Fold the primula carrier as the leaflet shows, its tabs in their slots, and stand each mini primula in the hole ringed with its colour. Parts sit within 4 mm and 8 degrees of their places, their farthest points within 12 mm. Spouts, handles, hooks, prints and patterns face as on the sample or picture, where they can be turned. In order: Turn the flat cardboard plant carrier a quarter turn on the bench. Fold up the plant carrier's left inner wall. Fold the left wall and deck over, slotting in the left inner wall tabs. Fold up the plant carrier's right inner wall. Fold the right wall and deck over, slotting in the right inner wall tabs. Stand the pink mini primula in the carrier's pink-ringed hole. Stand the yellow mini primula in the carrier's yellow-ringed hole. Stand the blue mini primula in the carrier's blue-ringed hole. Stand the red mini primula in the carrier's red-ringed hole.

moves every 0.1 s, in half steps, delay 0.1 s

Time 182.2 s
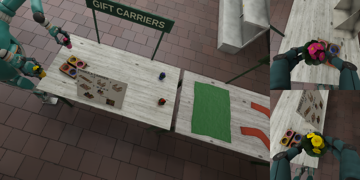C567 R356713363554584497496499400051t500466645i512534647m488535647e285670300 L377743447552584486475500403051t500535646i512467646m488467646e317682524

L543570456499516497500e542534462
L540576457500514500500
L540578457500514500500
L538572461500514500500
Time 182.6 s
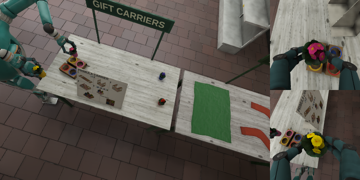C567 R356713363554584497496499400051t500466645i512534647m488535647e285669300 L387762436550584480463500407051t500535646i512467646m488467646e330693513

L532564469500512500500
L518550480
L506536492499502497500
L501518498
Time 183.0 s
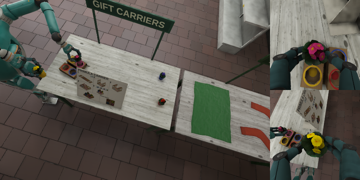C567 R356713363554584497496499400051t500466645i512534647m488535647e285669300 L393775430548584476457500410051t500535646i512467646m488467646e334700508

hold
L500498500
hold
L500500500
L497514501
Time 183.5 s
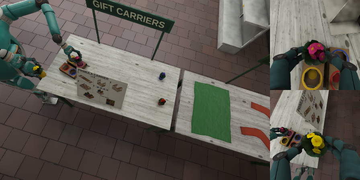C567 R356713363554584497496499400051t500466645i512534647m488535647e285669300 L393777430549584476456500410051t500535646i512467646m488467646e334702508

L494530499
L494546499e508518493
L497552501
L499540502
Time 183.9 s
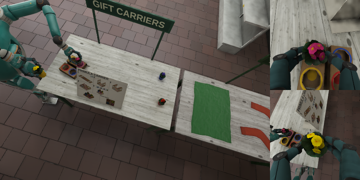C567 R356713363554584497496499400051t500466645i512534647m488535647e286670300 L392785430549584476456500410051t500535646i512467646m488467646e336706506

L502522501
L500512500
hold
hold
